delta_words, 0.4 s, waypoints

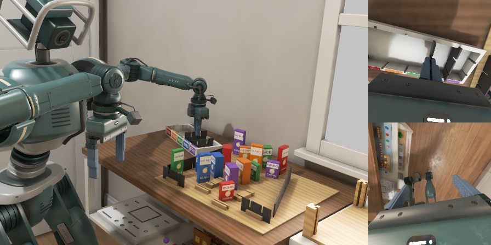R -166 404 960, 0 100 0, -36 0 -93, 110. L 83 586 1786, 1 100 0, 42 0 -91, 3. Base. Camera 647, 1 29 96, 100 -4 0

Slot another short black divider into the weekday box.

R right 0 L left 1 down 16 close 3 B500500500
